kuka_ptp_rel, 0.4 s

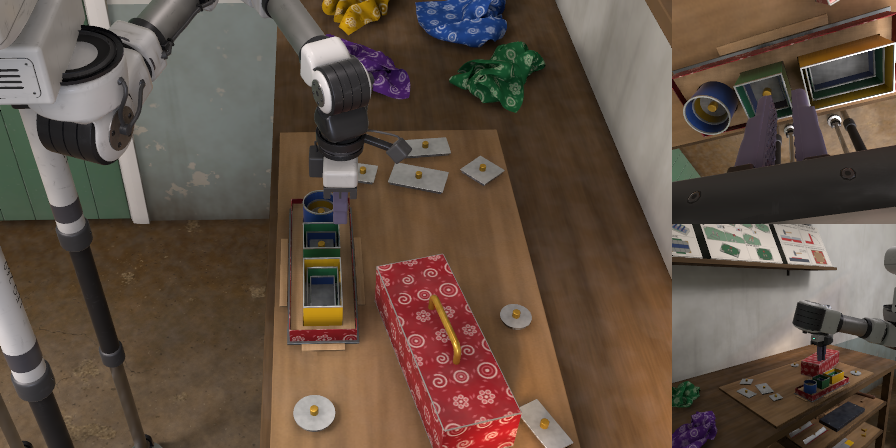R joints -68 103 87 134 78 83 -63, 583 1 155, 0 0 -100, -4 -100 0, 14. Torso joints 669. Base. Camera 553 -949 1037, 2 72 -69, 100 -2 0

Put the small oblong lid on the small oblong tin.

PTP_REL {A1 18.14, A2 0.13, A3 3.09, A4 -14.74, A5 0.44, A6 0.36, A7 -8.18}
GRIP(23.3)
SET_torso({t1 1.1})
